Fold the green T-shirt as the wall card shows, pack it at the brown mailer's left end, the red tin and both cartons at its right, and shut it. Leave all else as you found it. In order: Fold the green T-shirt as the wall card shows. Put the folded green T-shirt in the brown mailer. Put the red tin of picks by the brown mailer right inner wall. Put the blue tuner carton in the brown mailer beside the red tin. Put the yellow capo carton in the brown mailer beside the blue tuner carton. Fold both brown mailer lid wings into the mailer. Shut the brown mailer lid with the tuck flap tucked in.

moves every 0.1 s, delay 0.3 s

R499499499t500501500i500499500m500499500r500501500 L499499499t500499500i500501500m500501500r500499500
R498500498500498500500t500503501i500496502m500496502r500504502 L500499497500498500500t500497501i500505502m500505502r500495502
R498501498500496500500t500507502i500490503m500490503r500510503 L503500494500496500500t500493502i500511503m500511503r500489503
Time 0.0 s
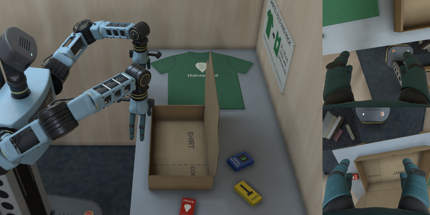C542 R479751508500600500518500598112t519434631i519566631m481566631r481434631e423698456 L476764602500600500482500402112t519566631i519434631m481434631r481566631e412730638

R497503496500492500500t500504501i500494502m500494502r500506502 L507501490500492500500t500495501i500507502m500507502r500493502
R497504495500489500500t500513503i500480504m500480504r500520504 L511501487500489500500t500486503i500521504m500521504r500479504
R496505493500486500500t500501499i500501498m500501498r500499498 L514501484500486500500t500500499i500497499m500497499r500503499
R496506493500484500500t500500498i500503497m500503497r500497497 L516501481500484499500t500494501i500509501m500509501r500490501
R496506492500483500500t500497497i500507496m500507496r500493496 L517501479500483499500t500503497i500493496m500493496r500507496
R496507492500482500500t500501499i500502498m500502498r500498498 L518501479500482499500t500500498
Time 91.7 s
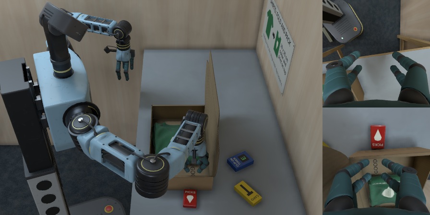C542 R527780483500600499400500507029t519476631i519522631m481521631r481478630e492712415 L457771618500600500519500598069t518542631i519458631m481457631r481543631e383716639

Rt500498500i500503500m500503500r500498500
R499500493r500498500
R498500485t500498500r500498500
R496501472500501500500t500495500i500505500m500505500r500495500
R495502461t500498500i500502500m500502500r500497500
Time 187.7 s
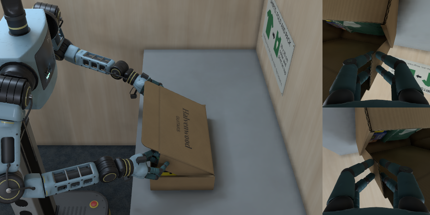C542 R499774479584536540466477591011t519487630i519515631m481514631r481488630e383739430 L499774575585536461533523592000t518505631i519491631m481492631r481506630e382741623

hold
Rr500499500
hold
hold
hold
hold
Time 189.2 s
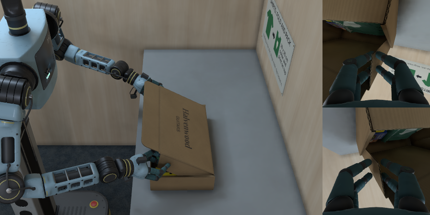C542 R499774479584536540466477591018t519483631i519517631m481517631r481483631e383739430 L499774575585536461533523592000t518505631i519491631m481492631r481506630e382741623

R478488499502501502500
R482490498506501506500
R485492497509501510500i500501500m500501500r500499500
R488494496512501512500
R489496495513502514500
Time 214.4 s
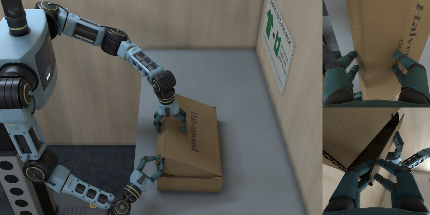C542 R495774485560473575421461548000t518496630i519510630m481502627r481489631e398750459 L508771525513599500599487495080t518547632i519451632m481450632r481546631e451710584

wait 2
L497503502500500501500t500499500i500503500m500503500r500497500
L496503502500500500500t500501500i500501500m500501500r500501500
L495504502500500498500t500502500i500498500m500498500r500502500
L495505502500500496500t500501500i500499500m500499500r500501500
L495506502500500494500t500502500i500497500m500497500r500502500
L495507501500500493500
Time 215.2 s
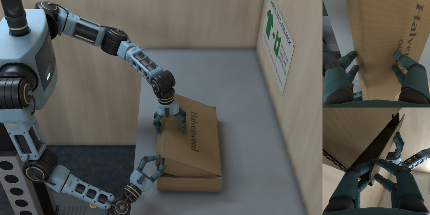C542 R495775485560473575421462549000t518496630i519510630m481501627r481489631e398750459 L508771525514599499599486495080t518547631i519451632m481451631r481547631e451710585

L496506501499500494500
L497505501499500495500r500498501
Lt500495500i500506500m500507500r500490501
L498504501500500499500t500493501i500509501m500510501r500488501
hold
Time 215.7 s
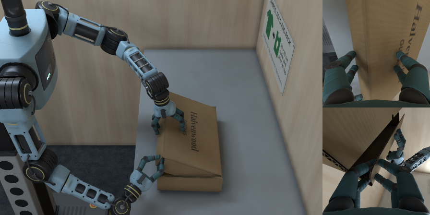C542 R495775486560473575421462549000t518496630i519510630m481502627r481489631e398750459 L507773526524597499597476496087t518551631i519448632m481448631r481551631e450712590

hold
hold
R499498500499499500500 Lm500508501
R499498500501498503500
R499498500503497505500
R499498501504497506500
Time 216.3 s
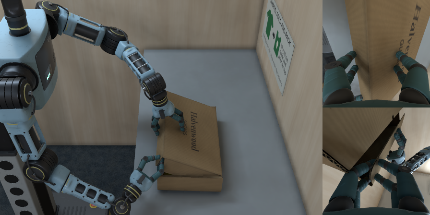C542 R495775485560473575421463549000t518496630i519510630m481502627r481490631e398750459 L507773525526597499597474496085t519550631i519449632m481449631r481550631e450713590

R500498501505497507500t500517490i501467477
R499498501505497508500t500513492i501474484m500492496r500533476 Lt500494500
R499498501504497507500t500505498i500491496m500497499r500512494
R499498501503497506500t500499500i500502500m500501500r500498500
R500498501502498503500t500498499i500505500m500502500r500496500
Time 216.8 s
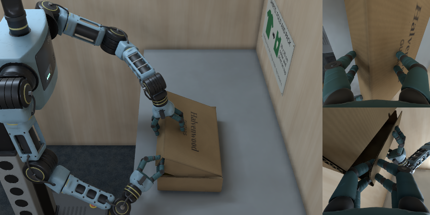C542 R495775485560473575423454544000t518495630i519508629m481503627r481491631e398750459 L506773525525597499597475496085t519550631i519449632m481449631r481550631e450712590

Rt500498499i500506500m500503500r500496500e503500503
R500498502i500504501
Ri500500501r500497499
Ri500498500r500498500
Rr500498500
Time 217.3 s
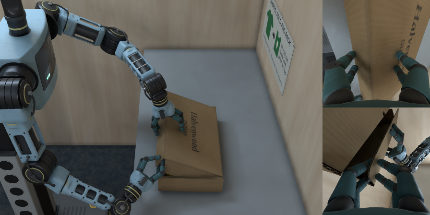C542 R495775485559473576426446539005t519490631i519511629m481505627r481487631e398750458 L506773525525597499597475496085t519550631i519449632m481449631r481550631e450712590

Rt499502499
Rt499503499
hold
Rt500503498
Rt500504498
hold
R499499499
R498501497
R497502493t500505498
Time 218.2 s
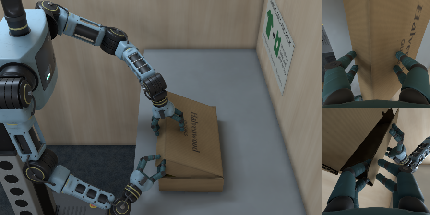C542 R495775485559473576426446539006t518489630i519511629m481507627r481485631e398750459 L506773525525597499597475496085t519550631i519449632m481449632r481550631e450713590

R496504488
R496504484
R497502481t500504499
R497500481
R498499479r500499500 Li500509501m500509501r500492501
R498498477 Li500509501
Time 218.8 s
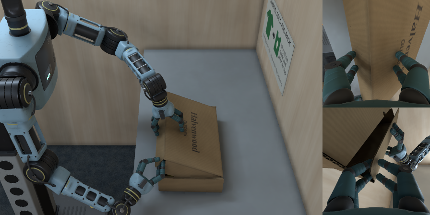C542 R494776482559473576425446539005t518490630i519511629m481507627r481484631e399750457 L506773525525597498597475496085t518549631i519448632m481449632r481549631e450713590

R497496477 Li500507501
R497494477r500501499
R496493482r500502500 Lr500494500
R496492485 Li500507500
R497493489t500498500i500500501m500501501 Lm500506500r500495500
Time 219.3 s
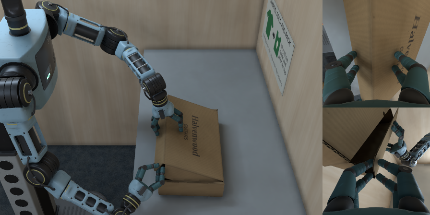C542 R494775475559473576425446539004t519490630i519511629m481507627r481484631e400749453 L506773525525597498597475496081t518547631i519450632m481450632r481546631e450713590

R498494493t500494501i500502501m500504502 Lt500499500i500505500m500505500r500496500
Ri500503501m500506503 Li500503500m500504500r500497500
Rt500495501i500503501m500506503 Lt500501500i500501500m500502500r500499500
Rr500499500 Li500501500m500501500
Rm500503501 Lt500501500i500500501m500501500r500500501
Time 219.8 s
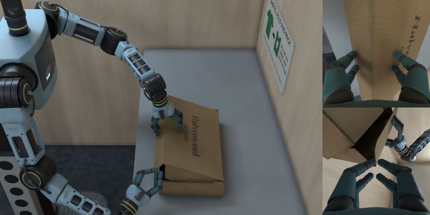C542 R493773468559473576425446539005t518490630i519511630m481508628r481486631e399748450 L506773525525597499597475495080t518547631i519450632m481450632r481546631e450713590

Li500501500
Lt500498501i500504501m500505501r500496501
Lt500496501i500508501m500509501r500492500
R499500501 Li500508501
hold
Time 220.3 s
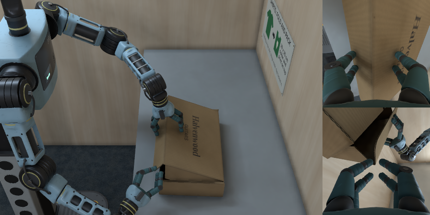C542 R493772468559473576425446539012t518486631i519514631m481514631r481485631e398748450 L506774525525597499597475496084t518548631i519448631m481448631r481548632e450713590

hold
R499500501
hold
hold
R501498499497499498500
R502495496494498497500
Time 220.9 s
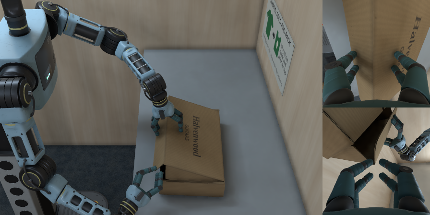C542 R493773468559473576425446539012t518486631i519514631m481514631r481485631e399748450 L506773526525597499597475496080t518546632i519450632m481450631r481545631e450713590

R504493493490496494500
R505491492488494492500i500501500m500501500
R506489491485492490500
R508488491483492489500
R509488491482491489500
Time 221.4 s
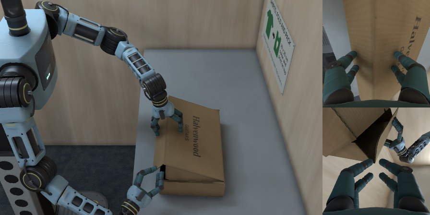C542 R493771466556477580422452541012t518486631i519514631m481514631r481485631e400747448 L506773526525597499597475496080t518546632i519450632m481450631r481545631e450713590

R509488492482491488500
R510488494482491488500
R510489497481492488500
R511490499481492488500
R512491501481491488500 Lt500498500
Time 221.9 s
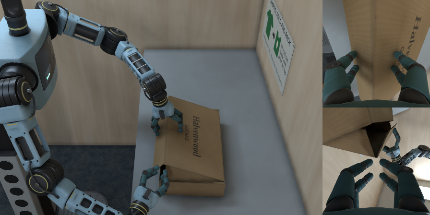C542 R497767462541491591410478539013t518486631i519515631m481515631r481485631e409742440 L506773525525597499597475496080t518546632i519450632m481450631r481545631e450713590

R513491502482491488500
R514492503481491489500 Lm500506501
R514492505481492488500 Li500505501r500496501
R515492506481492488500 Lt500499500m500505501
R516492507482491488500 Li500504500r500497500
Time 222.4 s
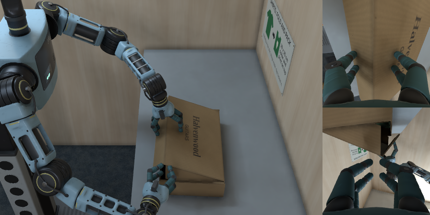C542 R502764462531509595405501531013t518486631i519515631m481515631r481485631e415737436 L506773526525597499597475496080t518546632i519450632m481450631r481545631e450713590

R517493508482491488500 Lt500498500i500506500m500506501r500495500
R518493509482491488500 Lm500507501
R518493510481492488500
R518493510481492488500
R518493511481492488500 Lt500499500i500503500m500505500r500496500
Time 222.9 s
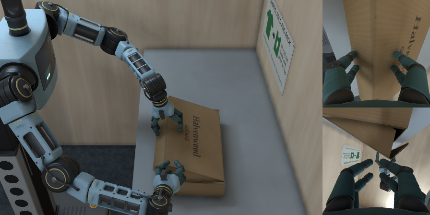C542 R509762465521532592404525513013t518486631i519515631m481515631r481485631e425730435 L506774526525597499597475496079t518546632i519451632m481450632r481545632e450713590

R518493511481491488500 Lt500501500i500501500m500503500r500498500
R519493511482491488500 Lt500502500i500499500m500501500r500499500
R519494511482491488500 Lm500501500r500501500
R519494512482492488500e518487512 Li500501500r500499500
R518494512481492488500e516488512 Lt500497500i500506501m500507501r500494500
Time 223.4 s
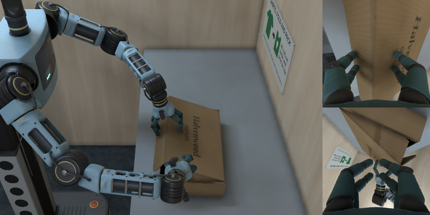C542 R517760468517551584409541494013t518486631i519515631m481515631r481485631e431725435 L506774526525597499597475496080t518546632i519451631m481450631r481545632e450713590

R518493512481492488500e515488511 Li500507501m500508501
R518493512481492488500e515488510 Lt500495500i500509501m500510501r500492500
R518492511482492488500
R517492511482492488500
R516492511482491487500 Lt500499500i500505500m500506500r500496500
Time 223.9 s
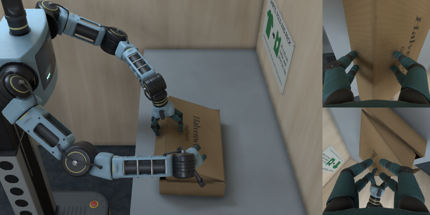C542 R526758473518571569420551468013t518486631i519515631m481515631r481485631e439719440 L506774526525597499597475496078t518546632i519451632m481451632r481544631e450713590

R516492511482491487500 Li500502500m500503500r500498500
R517492510482491486500 Lt500501500i500501500m500502500r500499500
R517492510483492487500 Lt500502500i500499500m500501500r500501500
R516493511483492487500 Lm500501500
R516492511483492487500 Lm500501500
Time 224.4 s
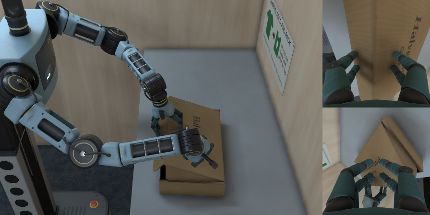C542 R533755476523582553433553447013t518486631i519515631m481515631r481485631e443715442 L506774526525597499597475496077t518545631i519452632m481451631r481544631e450713590

R516492511482491486500 Lt500501500m500501500r500501500
R517491511482491486500 Lt500502500i500501500r500504500
R516492511482491486500 Lm500502500
R514493510485493488500 Li500502500m500503500
R508496506
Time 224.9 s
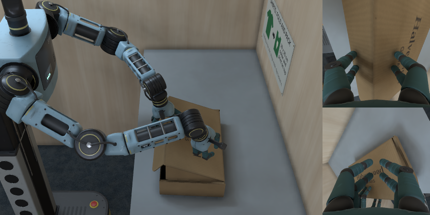C542 R540753479534588535451548427013t518486631i519515631m481515631r481485631e446712446 L506774526525597499597475496081t518547631i519450631m481450631r481545631e450713590

Li500503499
Lm500503500
hold
L499499500500500500500i500502500
Lm500503501
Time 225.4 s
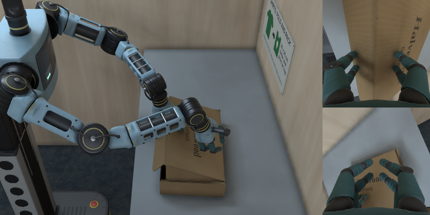C542 R545751482542588523462540417013t518486631i519515631m481515631r481485631e448710449 L506774526525597499597475496081t518548631i519451631m481451631r481548631e450713590

R500499501499500499500
R502498502497499498500 L499500501
R504497504495497496500
R507495505492496494500 Li500501501
R510495506490495492500
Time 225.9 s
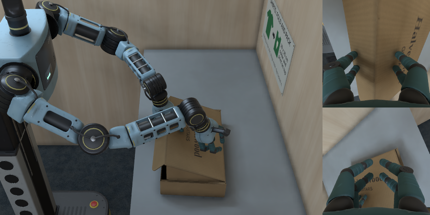C542 R546751482542588523462540416013t518486631i519515631m481515631r481485631e448710449 L506773526524597499597476496080t518548631i519452630m481452631r481548631e450713590

R512494507488494491500
R513494508487494490500
R513494508487494490500
R513494508487494490500
R513493508487493490500
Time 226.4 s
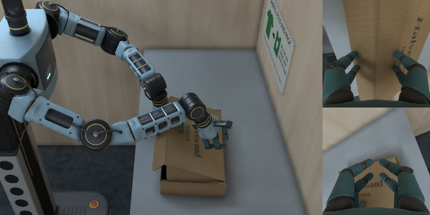C542 R551749484550585513473530409013t518486631i519515631m481515631r481485631e450708452 L506773526524597499597476496080t518548631i519452631m481452631r481548631e450713590

R513493509487493490500
R514493508487493489500 Lm500502500
R513494508487494490500
R512495507488494490500 Li500500501
R510495506489495492500 Li500500501
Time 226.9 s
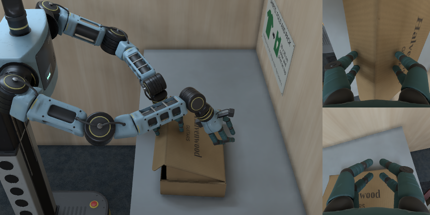C542 R557746487561579503485515402013t518486631i519515631m481515631r481485631e452706456 L506773526524597499597476496080t518548631i519452631m481452631r481548631e450713590

R508495505491496493500e503493509 Li500501500
R506496504493497495500e502493507 Li500500499
Re501494504
hold
hold
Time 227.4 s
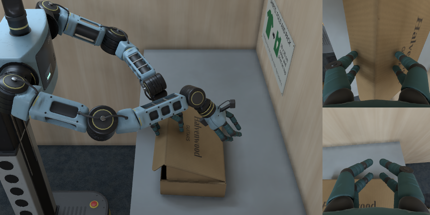C542 R562745489569572496493502400013t518486631i519515631m481515631r481485631e453704460 L506773526524597499597476496080t518548631i519452632m481452631r481548631e450713590

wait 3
R498499500 Li500501501
hold
hold
R498500500
R498501500 Lm500503500
R498503500e500504501 Le501502499
R498506500e500508501 Le501505500
R498510500e500512502 L500499500e502508501
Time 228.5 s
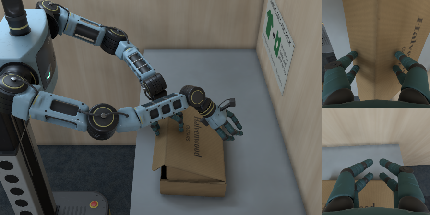C542 R563744489570571496494500400013t518486631i519515631m481515631r481485631e454703460 L506773526524597499597476496081t518548631i519452631m481451631r481548631e450713590

R499513500e500514502 Le502509501
R499517500e500517503 Le503511501
R499519500e500519502 Li500501500e503512502
R498521500e500522502 Le503514502
R498523500e500524502 Lm500502501e503515501
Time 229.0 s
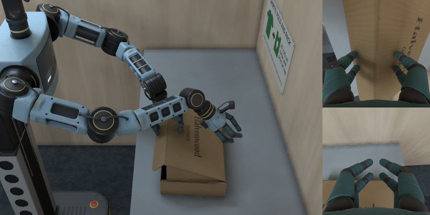C542 R562748489570571496494500400013t518486631i519515631m481515631r481485631e453708460 L506773526524597499597476496081t518548631i519452631m481452631r481548631e451716591

R498525500e500525503 Le504516501
R499526500e500526503 Le504516501
R499527500e501527503 Li500500499e504517501
R499527501e500528502 Le504517500
R499527501e500527502 Le504517500
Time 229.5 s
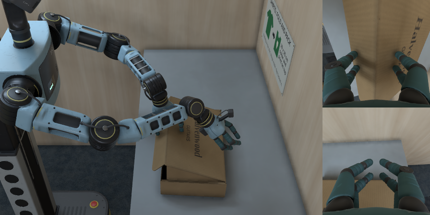C542 R562757489570571496494500400013t518486631i519515631m481515631r481485631e453716460 L506773526524597499597476496080t518548631i519452631m481452631r481548631e452721592

R498525500e500526502 Le503516499
R498524500e500524502 Le503515499
R498522500e500523502 Li500500501e502513498
R499520500e500521503 L499500500e502512498
R499517500e500518503 Le502510498
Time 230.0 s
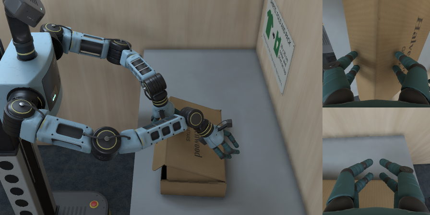C542 R562769489570571495494500400013t518486631i519515631m481515631r481485631e454728460 L506773526524597499597476496081t518548631i519452630m481452631r481548631e454728592

R499514500e500514504 Lm500503500
R498511500e500511503 L499501501
R498508500
hold
Lm500502500
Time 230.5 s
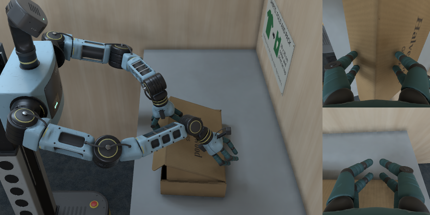C542 R563777489570571496494500400013t518486631i519515631m481515631r481485631e454736460 L506773526524597499597476496081t518548631i519451631m481451631r481548631e455732592

hold
hold
R499500501
R501502501500500499500 Lm500502500
R502504501 Li500501500
R503505501
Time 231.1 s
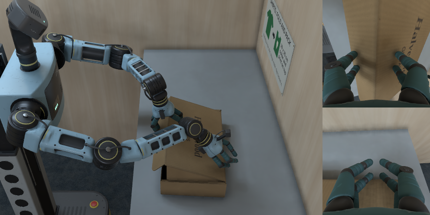C542 R562779489570571495494500400013t518486631i519515631m481515631r481485631e453738460 L506773526524597499597476496081t518548631i519451631m481452631r481548631e455733592

R502505501 Li500501499
R502505500
R502506500 L500500500
R501506500
R500506501
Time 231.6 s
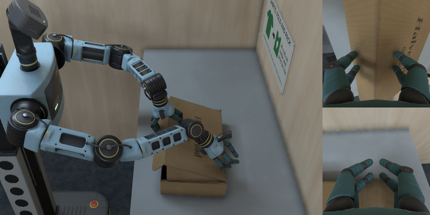C542 R564781489571570496494500400013t518486631i519515631m481515631r481485631e454738463 L506773526524597499597476496081t518548631i519452631m481452631r481548631e455733592

R499505501
R499505500 Li500500501
R498505500
R498505500e501498503
R498505500e501498502
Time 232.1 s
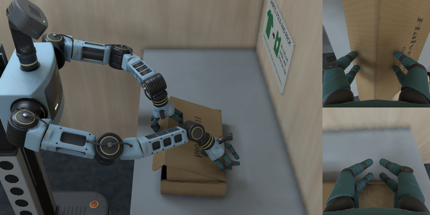C542 R565784489571571495494500400013t518486631i519515631m481515631r481485631e454738465 L506773526524597499597476496081t518548631i519452630m481452631r481548631e455733592

R498504500 Lm500502501
R498505500
Li500501500
hold
hold
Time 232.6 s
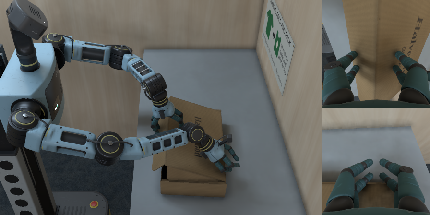C542 R565787489571570495494500400013t518486631i519515631m481515631r481485631e454738465 L506773526524597499597476496081t518548631i519451631m481451631r481548631e455734592

R497501500 L498501501500500499500i500500501m500501500r500501499
R495501501 L498501501500500498500t500501500i500499500r500501500
R493501501 L497501501500500497500
R491501502 L497501502500500497500
R490501502m500499500 L496501502500500497500
R490502502 L496501502500500497500
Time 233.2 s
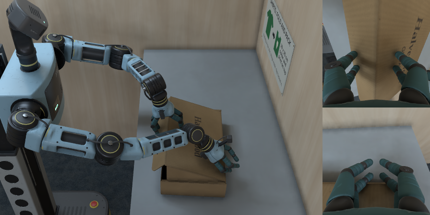C542 R565787489571570496494500400013t518486631i519515631m481515631r481485631e454738464 L506774526525597499597475496082t518549632i519451631m481451631r481549631e455734593

R491502502500500500500 L496501501500500497500
R491502502m500498500r500499501 L497501501500500497500
R491502503r500498501 L497501501499500497500
R491501503500500500500 L497501502499499497500i500502501m500504501
R491502503 L498501502499499497500
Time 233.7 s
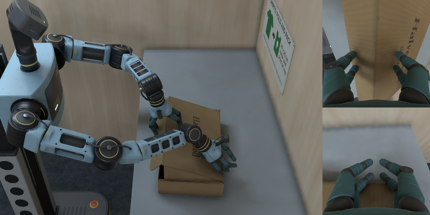C542 R562787490571570495494500400013t518486631i519515631m481516631r481486631e453740461 L505774526529596499596471495084t518549632i519449631m481449631r481549631e455735595

R491502503m500497499 L498501501500499497500m500505501
R490502503 L498501501500500497500i500503500m500506501
R491502503 L498501501i500504500
R491502503m500497499r500498500 Lm500507501
Rr500497500 L500500501i500505500
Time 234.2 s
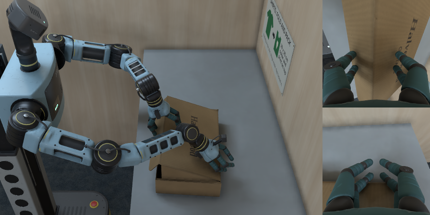C542 R560787490571570495493500400013t518486631i519515631m481516632r481486631e452741458 L504774527532595498595468496084t518549632i519449631m481448631r481549631e454735596

R494502502m500496499 Lm500508501
L500500500
Li500505501m500509501
hold
Li500506501m500510501
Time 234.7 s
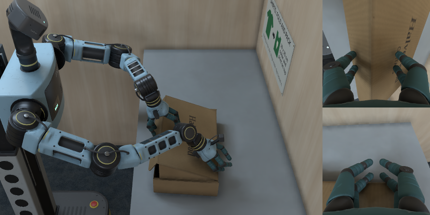C542 R558787491571570495493500400013t518486631i519515631m481515631r481486631e452742456 L503774528533594498594467495084t518549632i519449631m481448631r481549631e454736597

hold
L501499500m500510501
L502499500
R496503502 L503499500
L504499501i500505500m500510501
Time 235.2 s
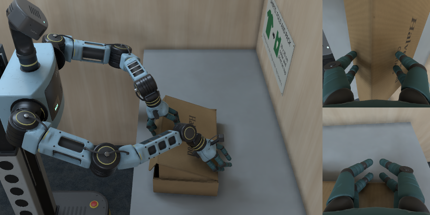C542 R558787491571570495493500400013t518486631i519515631m481515631r481485631e452742456 L503775528533594498594467495083t518549632i519450631m481450631r481549631e454736597

L504499501
L504499501
L505499500
L505499500
R497503502 L505498500
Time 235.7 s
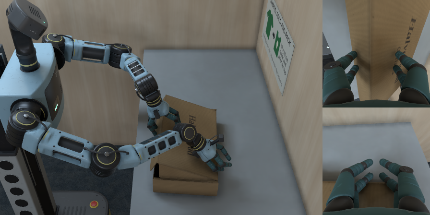C542 R558787491571570495493500400013t518486631i519515631m481515631r481485631e452742456 L503774528533594498594467495082t518549632i519451631m481450631r481549631e454736597

Rm500498499r500498501 L505498500
L506499500i500504501
L506499500500499500500m500510501
L506499500
hold
